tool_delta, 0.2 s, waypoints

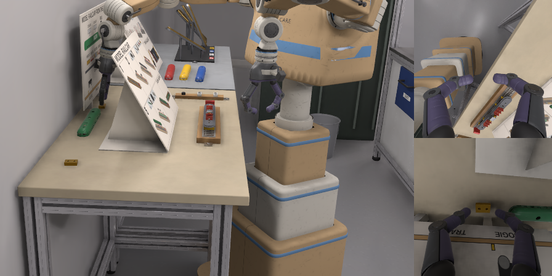R -336 516 1780, -14 99 0, 2 0 -100, 46, tips 0 -32 146, 0 31 147. L 169 442 1431, 0 100 0, -87 0 -50, 33, tips 0 25 130, 0 -24 131. Base. Camera 548, 1 34 94, 100 -4 0

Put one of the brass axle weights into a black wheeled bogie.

R500500513500500500500t500500500i500500500 L500500500t500500500i500499500 B500500500
